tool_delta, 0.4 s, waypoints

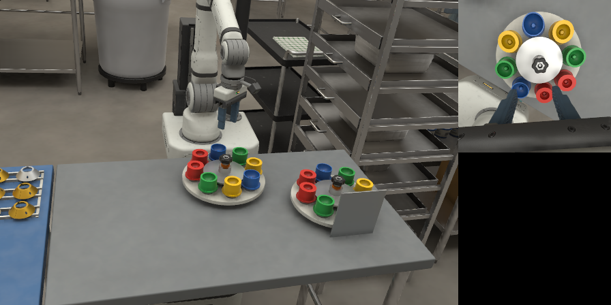R 61 692 1314, 0 100 0, -58 0 -81, 54. Base. Camera 912, 5 52 85, 100 -10 0

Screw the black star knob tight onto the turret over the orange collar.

done
